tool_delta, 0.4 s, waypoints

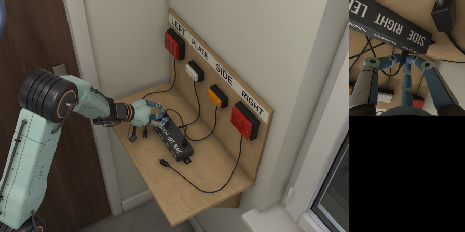R -41 1046 974, 72 53 44, -48 -8 87, 5, tips 0 -21 145, 6 1 147, -2 2 146. Base. Camera 1109, 0 73 68, 100 0 0

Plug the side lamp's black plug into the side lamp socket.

R497501501500500499546t500534477i456477447m540477449 B499500500
